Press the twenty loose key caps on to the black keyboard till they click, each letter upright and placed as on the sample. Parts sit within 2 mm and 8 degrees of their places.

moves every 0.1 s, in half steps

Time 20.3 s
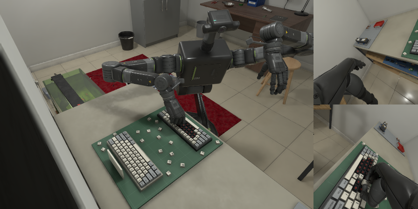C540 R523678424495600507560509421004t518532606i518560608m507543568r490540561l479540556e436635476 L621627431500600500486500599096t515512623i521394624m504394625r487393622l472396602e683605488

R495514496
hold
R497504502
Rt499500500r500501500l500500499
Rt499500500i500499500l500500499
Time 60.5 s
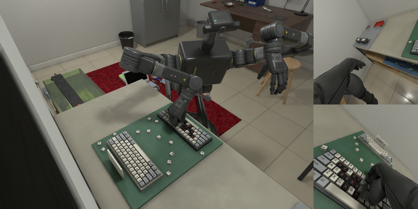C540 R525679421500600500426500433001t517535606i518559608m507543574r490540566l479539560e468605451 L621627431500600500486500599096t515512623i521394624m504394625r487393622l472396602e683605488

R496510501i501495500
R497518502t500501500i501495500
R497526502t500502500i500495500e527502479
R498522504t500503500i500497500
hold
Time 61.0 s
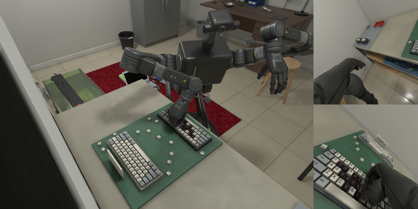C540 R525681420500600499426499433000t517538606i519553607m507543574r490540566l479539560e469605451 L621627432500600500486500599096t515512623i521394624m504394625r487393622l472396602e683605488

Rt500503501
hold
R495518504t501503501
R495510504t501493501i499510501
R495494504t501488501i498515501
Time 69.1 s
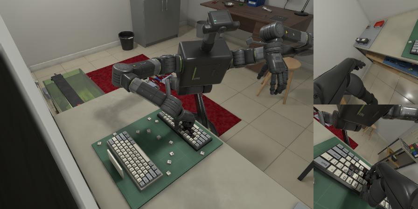C540 R529680416495600495578507562006t518531606i518562608m507543571r490541563l478540557e454626452 L621627431500600500486500599096t515512623i521394624m504394625r487393622l472396602e683605488

R499494498505500494500m500500503r500500502l500500502
R499494498507500492500r500500502
R497496500507498492500t500503500i500497500m500500501r500500502l501499502
R498500501t500505500i501494500
R498504501503500498500
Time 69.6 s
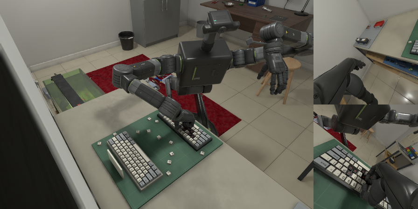C540 R529679415500600500578500563002t518534607i518559608m507543574r490540566l479539559e455627452 L621627431500600500486500599096t515512623i521394624m504394625r487393622l472396602e683605488

R498508501i501494500
R497510502i500494500
R497518502t500501500i500495499
R497524502t500502500
R497522502t500503500
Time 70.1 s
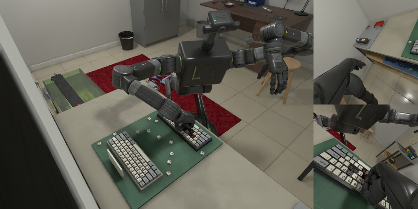C540 R530681415500600500578499562000t518538606i519551607m507543574r490540566l479539559e455628451 L621627432500600500486500599096t515512623i521394624m504394625r487393622l472396602e683605488

Rt500503501
hold
Rt500504500
hold
R497510502t500494501i499511502
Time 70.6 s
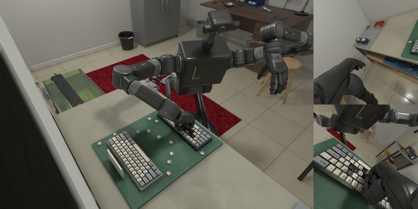C540 R529681415501600500578499562000t518539606i519551606m507543574r490540566l479539559e455628451 L621627432500600500486500599096t515512623i521394624m504394625r487393622l472396602e683605488

R496494501t500487502i498517501e521488484
R488484501t500485503i497519502e514484492
R473482501497502500500t500487502i498513501
R442488499495504496500t500498499i500501500
R405496497494506495500t500503499i501495500
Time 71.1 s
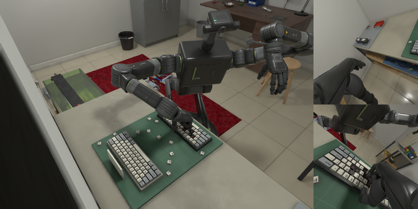C540 R525678415501600499579500561018t518524607i517571608m507543574r490540566l479539559e452627454 L621627431500600500486500599096t515512623i521394624m504394625r487393622l472396602e683605488

R374500493492510493500e455516547
R361502493492510493500t500503500i500497500e458516550
R358500492491510494500e464516548
R358502492491510494500e468518544
R357502491492512496500e478516537
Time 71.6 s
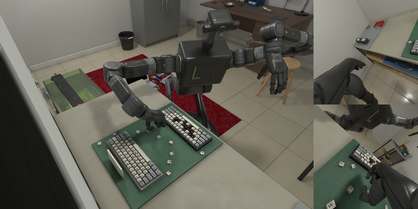C540 R494678413506599492584500555010t518529607i517565608m507543574r490540566l479539559e439633471 L621627432500600500486500599096t515512623i521394624m504394625r487393622l472396602e683605488

R357504491492512496500e483512528
R360502491492510496500
R358504492489510496500
R366506492489510496500
R376510492490510497500
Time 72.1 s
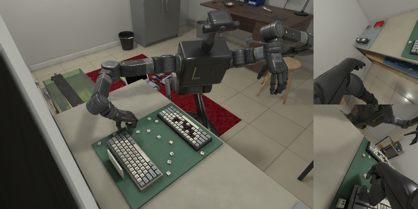C540 R460678410510598483588499547010t518529607i517565608m507543574r490540566l479539559e434638481 L621627432500600500486500599096t515512623i521394624m504394625r487393622l472396602e683605488

R402512494494506499500
R434510495497504500500
R466508498497502500500
hold
hold
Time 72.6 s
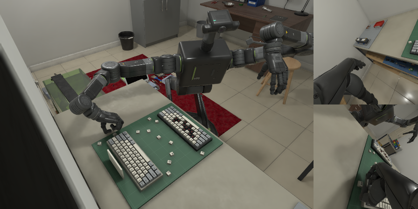C540 R446680409510597480590500544010t518529607i517565608m507543574r490540566l479539559e434638480 L621627431500600500486500599096t515512623i521394624m504394625r487393622l472396602e683605488

R497502500
hold
hold
hold
hold
R500502503500494500500t500499500
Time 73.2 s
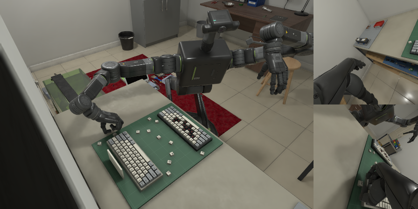C540 R446679409510597480590500544010t518529607i517565608m507543574r490540566l479539559e434638480 L621627431500600500486500599096t515512623i521394624m504394625r487393622l472396602e683605488

R500502500500486500500t500500499i501497499m500500499r500500498l500500499
R500502500500474500500i500499500m500500501r499500500l500500501e519480458
R502502499500466500500t500501499i500499499m499500500r499500500l500500501
R500502500500470500500t500502499i500498499m500500498r500500499l500500499
R501502502500480500500t500501500i500499500m500501500r501500500l500500499
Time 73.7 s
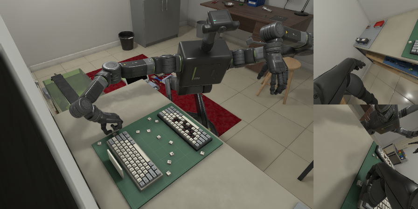C540 R447679408514597482579500562008t518530605i518563607m506543573r490540565l478539559e437636475 L621627431500600500486500599096t515512623i521394624m504394625r487393622l472396602e683605488

R498502501500490500500t500501500i500498500m500500499r500500498l500500498
Rt500500501i500501501m500500502r500500501l500500501
hold
hold
R498520504
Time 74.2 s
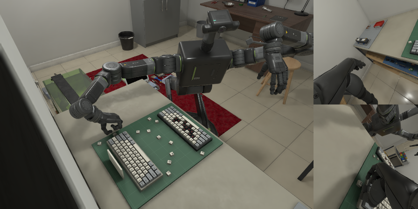C540 R447679408515597483577500564008t518531606i518564608m506543574r490540566l478539560e437636474 L621627431500600500486500599096t515512623i521394624m504394625r487393622l472396602e683605488

R498534504
R495538504
R497528502t500503500i500497500
R497518502500500500500t500505500i500495500
R500510503
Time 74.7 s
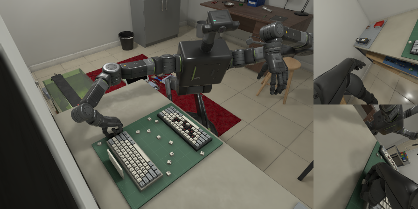C540 R446686409514597483577500564003t517533607i518561608m507543574r490540566l478539560e437638474 L621627431500600500486500599096t515512623i521394624m504394625r487393622l472396602e683605488

R498506501i501495500
Rt500499499i500498499
Rt500500498i500497498m500500497r500500498l501500498
R500498503t501502498i501497498r500500497
R515472503500508500500m500500497r500500497l501500497
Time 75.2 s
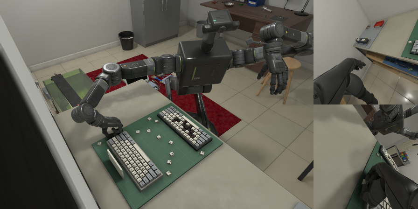C540 R447685409514597483577500564004t518533606i518560608m507543572r490540564l479539558e437638474 L621627431500600500486500599096t515512623i521394624m504394625r487393622l472396602e683605488

R536444508500520500500m500500497r500500497
R575430513500542500500
R607436519500560500500i500497499m500500498r500501498l500501498
R633448520499572498500
R641464521499578498500
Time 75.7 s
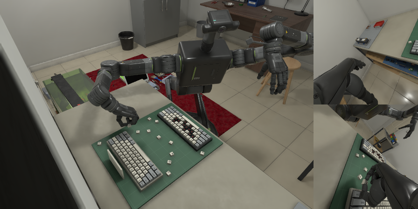C540 R469671411505598478596501527004t518533606i518560608m507543569r490541561l479540555e432639486 L621627432500600500486500599096t515512623i521394624m504394625r487393622l472396602e683605488

R644480521500580497500
R641494521500578497500
R636500520498574497500
R630502519498570497500e509478463
R623504517499568498500e518460441 Le507510502
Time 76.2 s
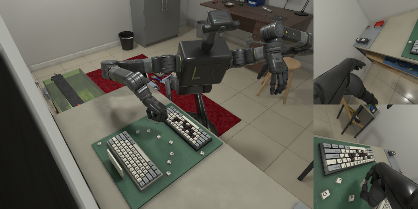C540 R501669415491597479594501466004t518533606i518560608m507543569r490541561l479540555e431641491 L621627431500600500486500599096t515512623i521394624m504394625r487393622l472396602e683605488

R619508515499566498500e530442417
R615514516499564498500
R612526515499562498500
R602540515500556497500
R576542510498544497500
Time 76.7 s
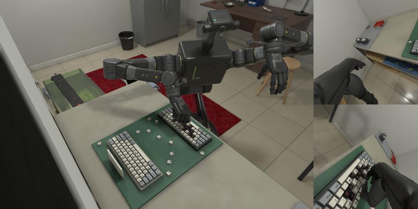C540 R528675419482597486567501426004t518533606i518560608m507543569r490541561l479540555e440628471 L621627431500600500486500599096t515512623i521394624m504394625r487393622l472396602e683605488

R543534507498528497500
R515520503
R502508503
hold
hold
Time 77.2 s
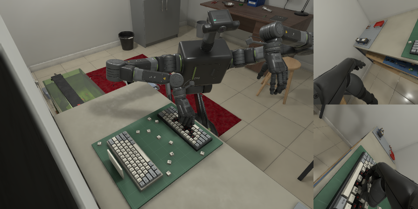C540 R532678419482597486561500420004t518533606i518560608m507543569r490541561l479540555e445626463 L621627432500600500486500599096t515512623i521394624m504394625r487393622l472396602e683604488

R496508501503498498500
R494512502506496498500e512494486
R492512503504496499500e513492485
R494508502e517488482
hold
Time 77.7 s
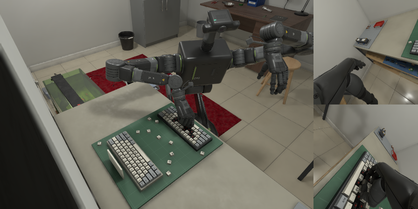C540 R531680419483598488562501422004t518533606i518560608m507543569r490541561l479540555e444626464 L621627431500600500486500599096t515512623i521394624m504394625r487393622l472396602e683604489

Rt499501500
Rt500501500i500499500
Rt500499500i500501500
Ri500502500
Rt500498500i500502500
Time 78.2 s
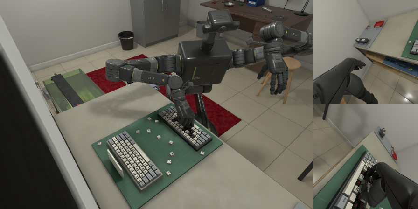C540 R531680419483598488562502422006t518532606i518561608m507543569r490541561l479540555e444626464 L621627431500600500486500599096t515512623i521394624m504394625r487393622l472396602e683605488

Rt500499500i500502500m500500503r500500502l500500502
Rm500500504l500499503
R497500502t500501500m500500504r500500502
R497498502500500497500m500500503r500500502l500499503
R496496501507500490500r500500502
R493496498513500480500r500500502
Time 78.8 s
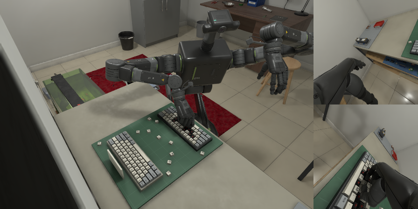C540 R531679420485598490562501422006t518532606i518562608m507543574r490541564l478539559e444626465 L621627431500600500486500599096t515512623i521394624m504394625r487393622l472396602e683605488

R492498496517500477500r500500502
R490498497517500477500t500502500i500497500
R494500499512500483500t499505500i500494500
R496504501
R497506502t500503500i501494500
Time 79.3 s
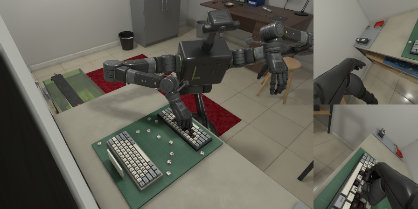C540 R531679419500600500562500422000t517536607i518557608m507543574r490540566l478539559e440630470 L621627431500600500486500599096t515512623i521394624m504394625r487393622l472396602e683605488

R497510502i501494500
R497518502t500501500
R497526502t500502500i500497499
R495522504t500503500
R495520504t500504500
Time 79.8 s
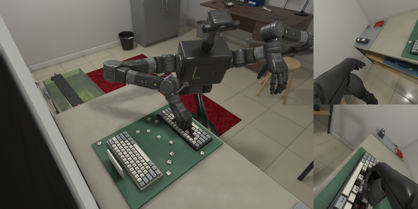C540 R531681419501600499562499422000t517538606i519551607m507543574r490540566l478539559e440631470 L621627432500600500486500599096t515512623i521394624m504394625r487393622l472396602e683604488

hold
hold
Rt500503501
R495508504t500493501i498511502
R495492504t501487502i498517501
R489484506501502502500t501484503i498519502
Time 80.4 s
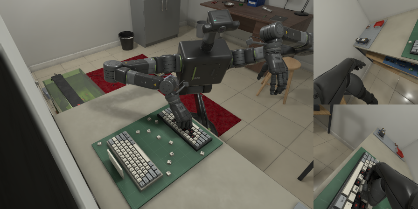C540 R531680419500600501562500422007t518531607i518564607m507543574r490540566l478539559e440631470 L621628431500600500486500599096t515512623i521394624m504394625r487393622l472396602e683605488

R479482509503508500500t500487502
R453488518506516498500t500499499i499500500
R424496525509528496500t499504499i500495500
R400500531511536494500t500505499
R390502534512540493500
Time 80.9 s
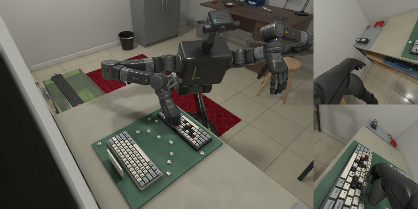C540 R516678424504600506546504411011t517528607i517566608m507543574r490540566l478539559e433636482 L621627432500600500486500599096t515512623i521394624m504394625r487393622l472396602e683604488

R391504532512540493500
R401508532511538492500
R422512527508530494500
R446512518506520495500
R469510509504510499500
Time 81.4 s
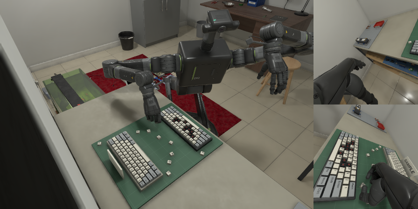C540 R498679430512599511523508403010t518529606i517565608m507543574r490540566l478539559e429647504 L621627432500600500486500599096t515512623i521394624m504394625r487393622l472396602e683605488

R485506504
hold
hold
hold
R497516502e503494475
R497530500e503496478
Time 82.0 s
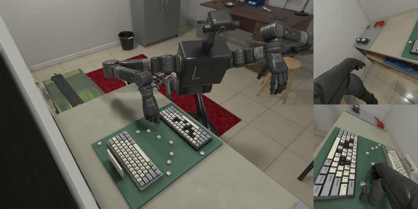C540 R497681431511599512522509403010t518529606i517565608m507543574r490540566l478539559e429648505 L621627432500600500486500599096t515512623i521394624m504394625r487393622l472396602e683605488

R496536501
R496528501i501497500
R497520502t500503500i501495500
R497512502i501495500
Rt500504500i500495500
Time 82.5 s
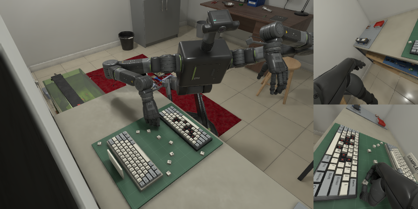C540 R497686430511599512522509403005t518532607i518560608m507543574r490540566l478539559e429650506 L621627431500600500486500599096t515512623i521394624m504394625r487393622l472396602e683605488

Ri500495500
Ri500497500
R498498501t500500498i500498498m500500499r500500499l501500499
R508472497499508498500m500500497r500500497l501501498
R523444490499522498500t500503498i501496498l501500497
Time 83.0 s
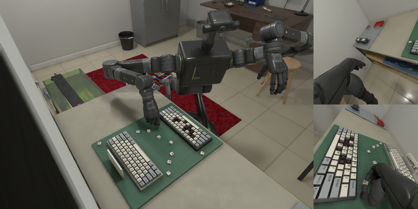C540 R498683430512599511519509402005t518531606i518559608m507543572r490541564l479539558e429649505 L621627431500600500486500599096t515512623i521394624m504394625r487393622l472396602e683605488

R550430480500542500500m500500497r500500497
R573436470500562500500m500500497r500500497l500500498
R589448462500574500500e569372317
R594462459500582500500e603364311
R594484459500582500500e633374321
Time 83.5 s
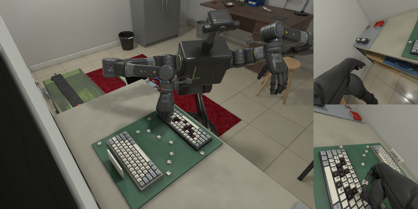C540 R517670421516599504466509407004t518532607i518559609m507543569r490540561l479539555e438628475 L621627431500600500486500599096t515512623i521394624m504394625r487393622l472396602e683605488

R595504460500582500500e657400333
R589524465499574498500e660430361
R580540469499568498500
R556544478499550498500
R533538487500530500500
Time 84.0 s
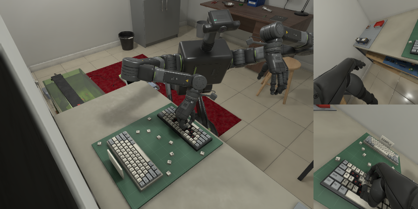C540 R536676413515599495423509437004t518532607i518559609m507543569r490540561l479539555e468614446 L621627431500600500486500599096t515512623i521394624m504394625r487393622l472396602e683604488

R512522496499514498500
hold
hold
R497502502
hold
R497506502498496501500
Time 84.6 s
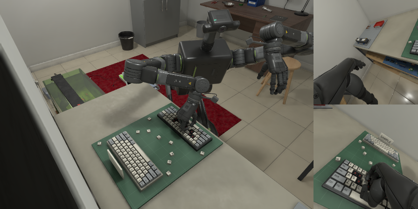C540 R537678412516599494421509440004t518532607i518559609m507543569r490540561l479539555e471615444 L621627432500600500486500599096t515512623i521394624m504394625r487393622l472396602e683604488

R497512502497490502500
R498514504496488501500
R497512502
hold
hold
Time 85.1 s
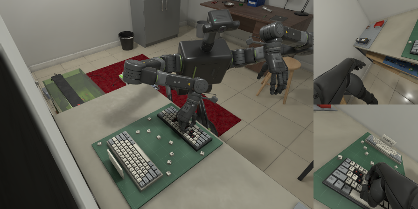C540 R537680412515599493424507435004t518532607i518559609m507543569r490540561l479539555e470616444 L621627431500600500486500599096t515512623i521394624m504394625r487393622l472396602e683604488

Rt500501500i500498499
Rt500500499i500499500
Rt500499500i500501500
Rt500498500i500502500
hold
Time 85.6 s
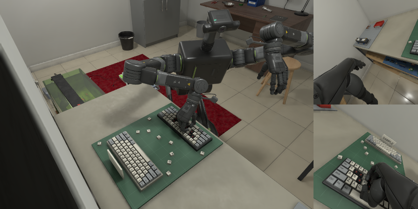C540 R537680412515599493424507435005t518531606i518560608m507543569r490540561l479539555e470616444 L621627431500600500486500599096t515512623i521394624m504394625r487393622l472396602e683604488

Rt500501500
Rt500501500
R498500501
R498498501502498506500
R498496504505498514500i500501500
R498496504509498521500m500500503r500500502l500500502
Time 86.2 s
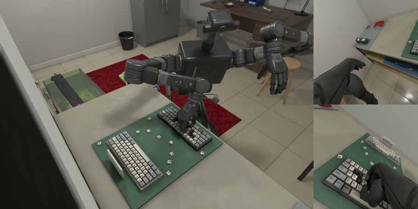C540 R537679413510599495425504435006t518531607i518562608m507543569r490540561l479539555e472615443 L621627431500600500486500599096t515512623i521394624m504394625r487393622l472396602e683604488

R498496504511500522500m500500504e563476480
R498498504509500518500t500505500i500494500m499500505r500500505l500500504
R497500502
R497506502i501494500
R496508501t500502500i501494499
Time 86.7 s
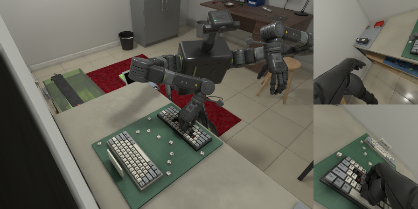C540 R537679413500600500424500435000t518536607i519556609m506543574r490540566l479539560e478612441 L621627431500600500486500599096t515512623i521394624m504394625r487393622l472396602e683604488

R497514502i501494499
R497522502t500502500
R500524503t500503500
Rt500503500e528504487
R497520502
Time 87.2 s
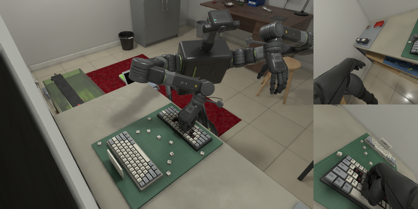C540 R537681413500600499424499435000t517539606i520552607m506543574r490540566l479539560e478613441 L621627432500600500486500599096t515512623i521394624m504394625r487393622l472396602e683604488

Rt500503501
Rt500503501
R497516502t500497501i499507502
R497502502t500490501i497514501
R496488501t500485502i497519501
R492482489501498502500t501484502i497518501
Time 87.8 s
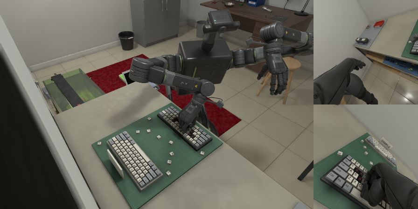C540 R537680413500600500424500435006t517531606i518563607m506543574r490540566l479539560e478612441 L621628431500600500486500599096t515512623i521394624m504394625r487393622l472396602e683605488

R482484473501496502500t500493501i498508501
R469492443501490504500t500501500i500498501
R456496415502484506500t500504499i501495500e499506498
R448500396502482509500i501496500
R445500388500480510500
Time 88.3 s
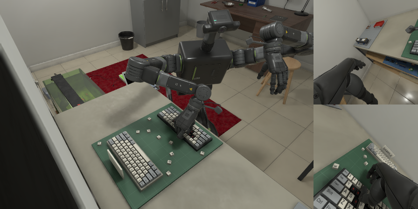C540 R529678398496600502431498428013t518527606i518567608m506543574r490540566l479539560e474612443 L621627431500600500486500599096t515512623i521394624m504394625r487393622l472396602e683604488

R445502388500480510500
R442502388499480508500i500499500e516514485
R442502388499482508500
R444502390499482508500
R450508398499482508500
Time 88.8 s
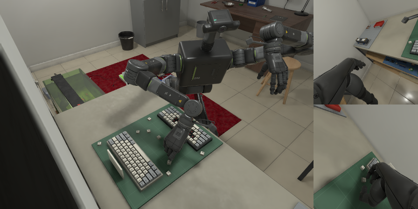C540 R516678371488599502443494418012t518528606i518566608m506543574r490540566l479539560e472616442 L621627432500600500486500599096t515512623i521394624m504394625r487393622l472396602e683604489

R457512410498484507500
R469510436496488505500
R481508462498492504500
R491506484
hold
